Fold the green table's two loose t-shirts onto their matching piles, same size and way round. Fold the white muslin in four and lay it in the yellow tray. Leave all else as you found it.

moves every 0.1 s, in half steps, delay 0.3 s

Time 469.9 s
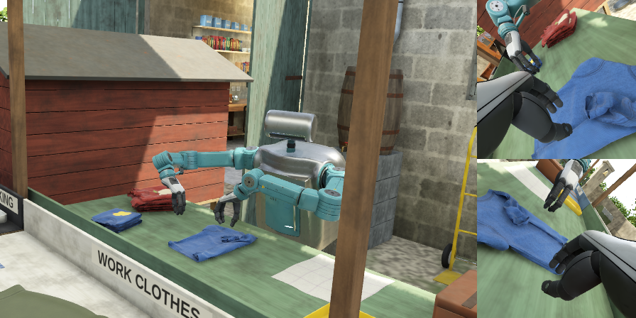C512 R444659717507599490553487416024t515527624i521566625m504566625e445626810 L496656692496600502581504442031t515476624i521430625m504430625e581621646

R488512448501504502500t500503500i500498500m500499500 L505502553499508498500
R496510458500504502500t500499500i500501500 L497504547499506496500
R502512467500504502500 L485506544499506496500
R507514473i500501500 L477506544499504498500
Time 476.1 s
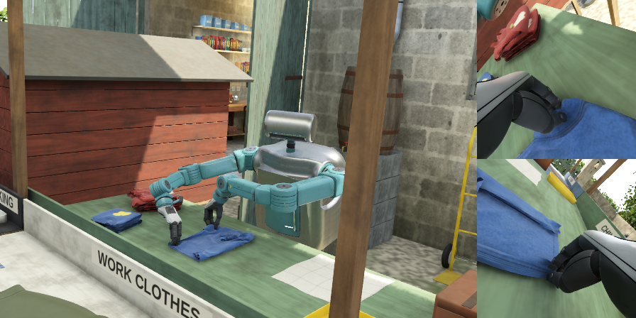C512 R447678687507599486546484413000t515543622i520556625m504554624e450636781 L483677733509599491571487431000t516456622i520442625m505445624e546624669

R509486488511500507500 L518480486512500511500t502481491
R512490486513500507500 L520482484513500514500
R515490483513500507500e510472467 L521484481515500516500
R517490482515500508500 L524486477515500516500
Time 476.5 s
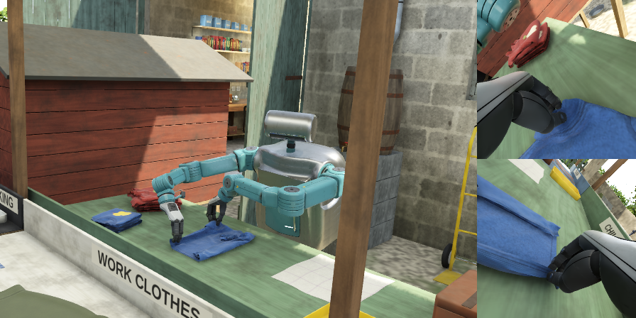C512 R448675685504600493546492412000t515543622i520556625m504554624e451631776 L485672731501600499572499430000t516456622i520442625m505445624e552625663

R517492482515500508500 L527490476515500514500
R515496481513500507500 L527492476515500514500
R515498483513500507500 L524498477515500514500
R515502483515500508500 L524504477515500514500
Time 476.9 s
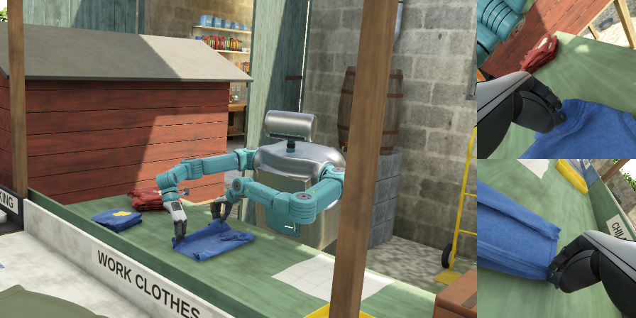C512 R451672682498600503547504412000t515543622i520556625m504553624e453626769 L489669728489599510571514431000t516456622i520441625m505445624e562629655

R513504483513500507500 L524506477515500514500
R515506483513500507500 L524508477513500515500e559520486
R515508483515500508500 L521508481513500515500
R515508483515500508500 L521510481513500514500t502481491
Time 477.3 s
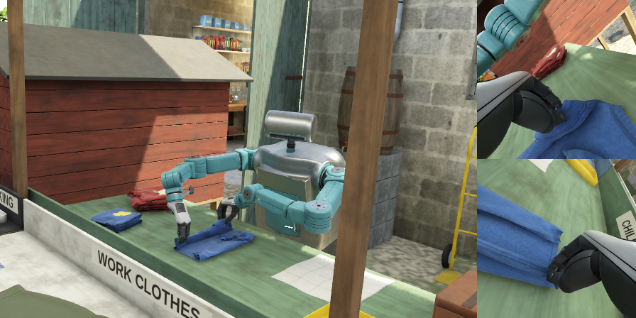C512 R454672679493599514546515413000t515543622i520556625m504553624e458623761 L494668723479595521569530434000t516456622i520441625m505445624e575635650

R512508484513500507500 L521512481514502512500
R510508486511500507500 L521512482514502512500
R510510486513500507500 L520512484513500514500
R512510486511500507500 L518514484513500514500
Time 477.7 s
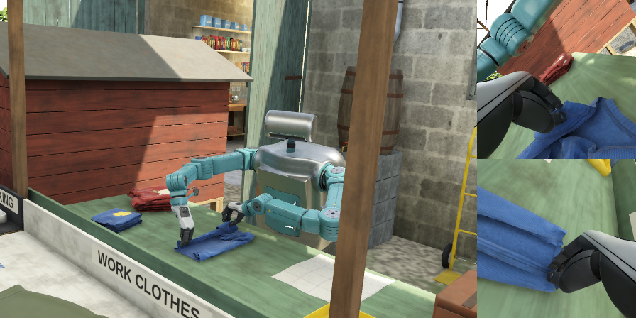C512 R457674675488596524545527415000t515543622i520556625m504553624e466621752 L499669718468590530565544437000t516456622i520441625m505445624e588639647

R508506492507500506500 L511510490
hold
hold
L500500500500500500500
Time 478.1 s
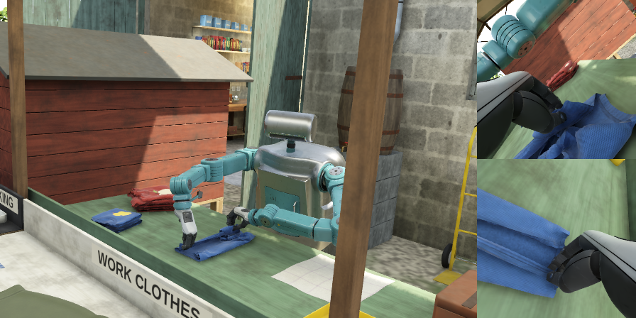C512 R459675673484593532544536418000t515543622i520556625m504553624e477620742 L503671715460583539559556442000t516456622i520441625m505445624e598645648

hold
hold
R500504500 L500506500501500502500
R502508499 L502512499503500505500
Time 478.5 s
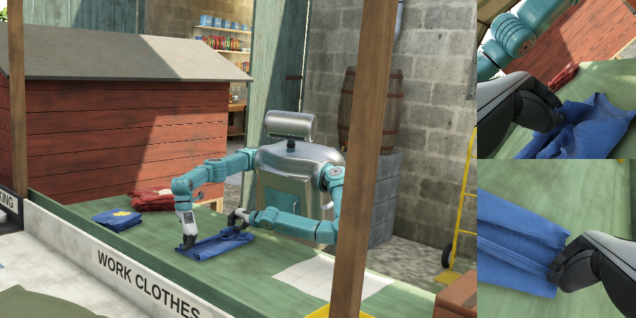C512 R459676672482593533543538418000t515543622i520556625m504553624e480620741 L503672715459582540559557443000t516456622i520441625m505445624e599646648

L502512499505500505500
R502504499 L502508499505500505500t502484493i500516494m500505498
R502502499t502515494i500487495m500496498 Lt501489496i500512496m500504499
R503502497499500498500t501502499i500496498m500501500 L502502499t501491496i500511496m500503499
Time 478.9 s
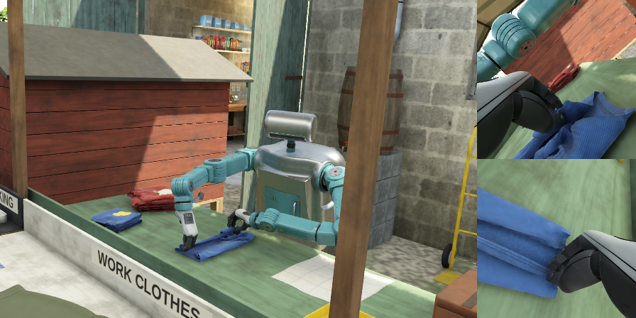C512 R459676672482593533543538418000t515543622i520556625m504553624e480620741 L503673715458581541558559443000t516456622i520441625m505445624e600648649

Rt500493502i500502500m500505501 L502500499t500495498i499508497m500501499
R503500497498500500500t499491502i499503500m500505501 L502500499t499503500i499503499m500498500
R501500496498500500500t500489502i500506501m500506501 L503498497t499510502i500497500m500494501
R500500498498500500500t500494501i500504501m500503501 L505498497
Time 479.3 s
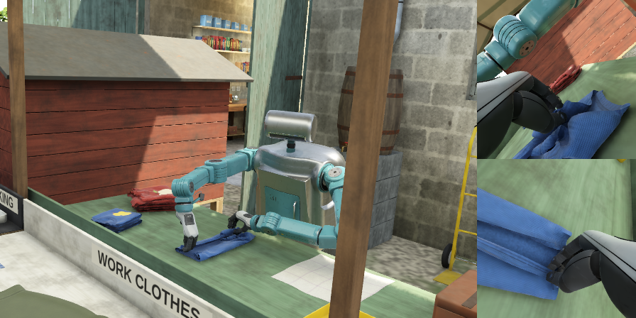C512 R460677672483593533543537418000t516543623i522555625m504554624e481620740 L503674714456579543556561445000t516457622i521442625m504445624e602651650

R503500497t500496500i500504500m500504500 L505498497t499512502i500493501m500493501
R500498498498500500500m500502500 L503498497t500505500i500497500m500497500
R503498497t500497500i500504500m500504500 L505498495t500506500i500495500m500495500
R503498497498500500500t500498500i500502500m500502500 L506498493
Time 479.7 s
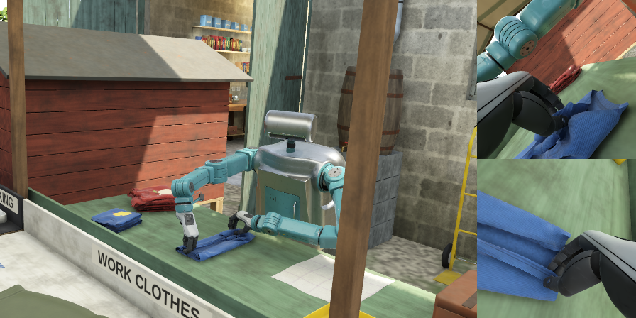C512 R460677671483593531544536417013t515533625i521560626m504560625e480621740 L504674714456579543556561445009t515464624i521440625m504440625e603651650

R503494497495502497500t500498500i500502500m500503500 L506494491497496495500
R500490498493506496500t500498500i500501500 L507486489494494492500e500458482
R498484500493506496500 L507476487492494492500
R500478498491506496500i500501500 L511472482492494490500
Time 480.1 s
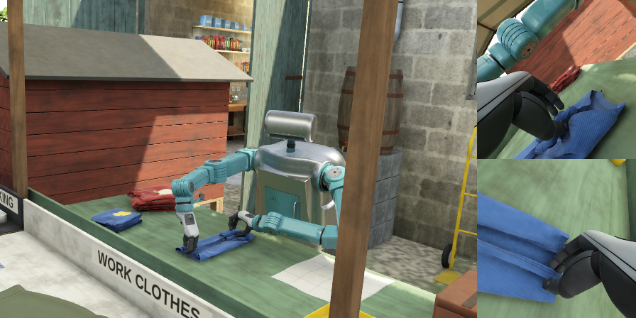C512 R461677670484594530544534417019t515530624i521564625m504564625e480621740 L505673713456579543556561445022t515472624i521435625m504435625e604650650

R500472498491506496500 L514468479492494490500
R498472500493506496500 L511468480492494492500
R500482498495504497500 L507478487
hold
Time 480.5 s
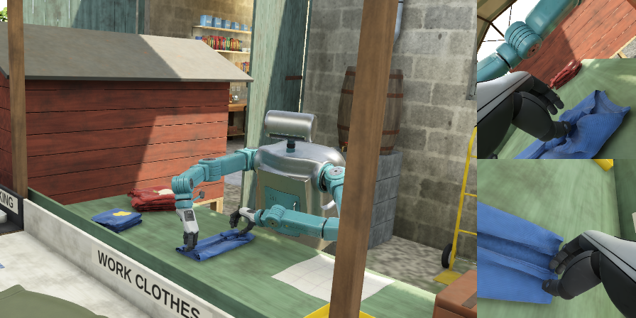C512 R461673670487596525541528413022t515528624i521565625m504565625e473620745 L507669710459584536563555444024t515473624i521434625m504434625e605641646

R500500500
hold
R498498501500502500500t500499500 L499498496500498498500
R490494508497512497500 L493490471498484493500
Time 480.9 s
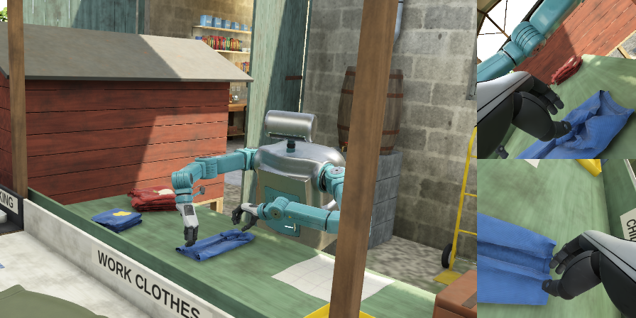C512 R461669669490597522539524411022t515528624i521565625m504565625e470619748 L509665706462587532566550444024t515473624i521434625m504434625e607636645

R482490514493520496500i500501500m500501500e460494536 L486484447495472488500
R479490518493526496500 L482482438496466484500
R479490518493526496500 L481484434496464484500
R482492514491526494500 L478486437496464484500
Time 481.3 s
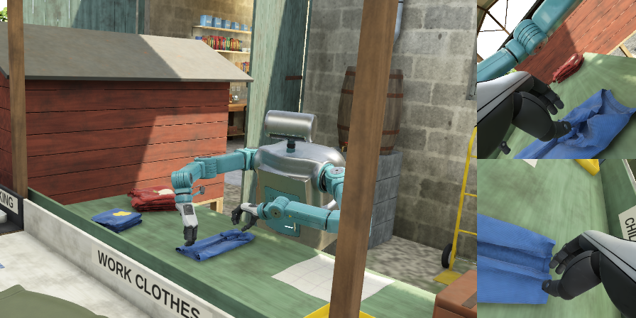C512 R460669670492597521536523409023t515528624i521565625m504565625e468619750 L508664704462588530570548447024t515473624i521434625m504434625e607635644

R485492513491526494500t500499500 L475488442496464484500
R487496509491526496500 L469492449495464486500
R490498506491526496500 L466494454495464486500
R493500504493522496500 L463498458498468485500e455484499
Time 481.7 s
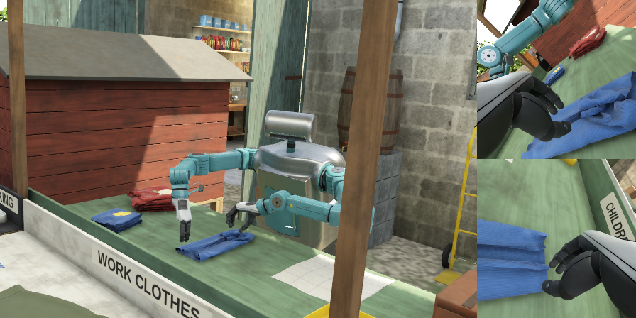C512 R456667673498599516518516403024t515528624i521566625m504566625e459618759 L504661690466593517586538466024t515473624i521434625m504434625e607629643

R496500501497518497500 L460502461501472486500
R498500500497514497500 L460504461505474487500
R498500500497514497500 L462506462505474487500
R498502501496514499500 L462508464505474487500
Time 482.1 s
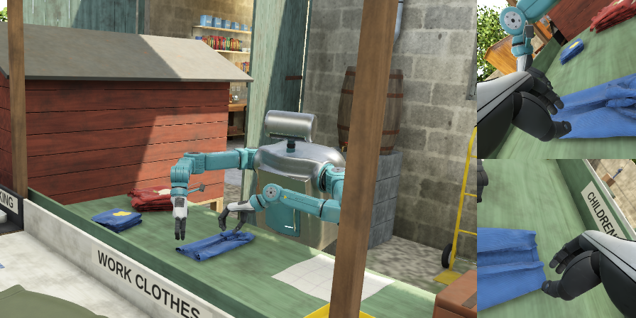C512 R454666675504599510500510400025t515527624i521566625m504566625e455619765 L497660679474596507596527488024t515473624i521434625m504434625e599627643

R498502501496514499500 L460510463505474487500
R498502500497514497500e496492509 L460512463503474486500
R500504500497516497500 L462514464503476486500
R500504502496516499500 L462518464503476486500
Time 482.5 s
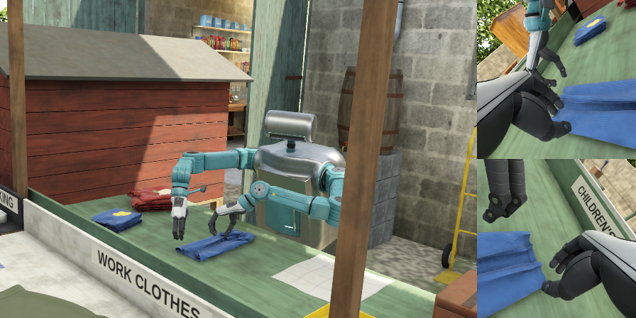C512 R454666674507600506489507401025t515527624i521566625m504566625e454619767 L489661671483598507598517509024t515473624i521434625m504434625e589626644

R498506501496514499500 L462520464505474489500
R498508500497514497500 L462522464505474489500
R500510500497514497500 L465524467503476488500e450494521
L478514480502484492500
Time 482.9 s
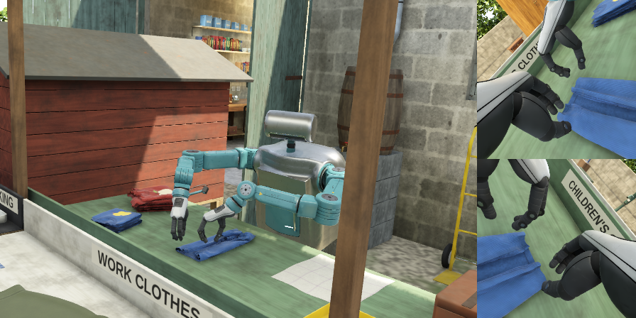C512 R454667675508600503478505403025t515527624i521566625m504566625e453618769 L481664663492599508596505527024t515473624i521434625m504434625e578625647

L493504494
hold
hold
R501508496502502500500 L496508501499498498500
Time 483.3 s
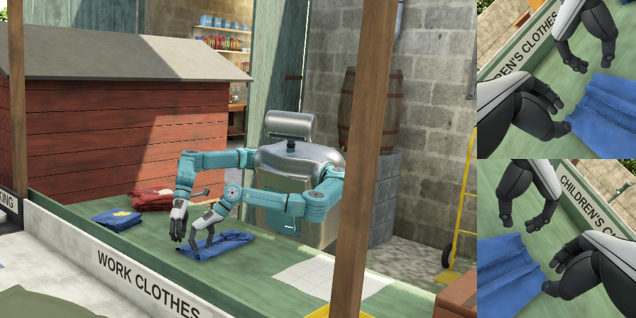C512 R453669674510599500469503405025t515527624i521566625m504566625e452618770 L474668657499599510590497543024t515473624i521434625m504434625e569624651

R502518490504504501500 L489516501
R503522488504504499500 L487522501501496496500
R502520490504504499500 L489522501501496496500
R501518494504504501500 L493520502501496496500
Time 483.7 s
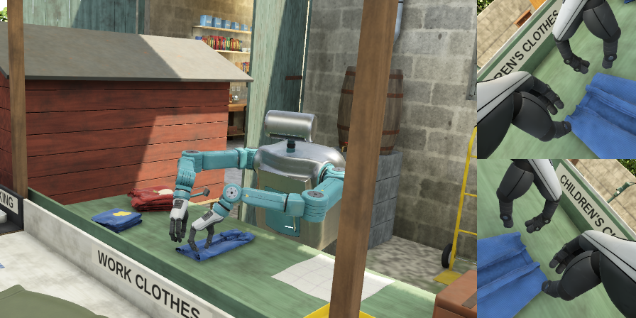C512 R454669674510600500469503405025t515527624i521566625m504566625e453619770 L473669657499599510590496544024t515473624i521434625m504434625e568624651

R501520494504504501500 L496518501501496496500
R501522496 L498522500
R500522498502502499500 L498524500500500498500
R500520500 L500520500500500498500
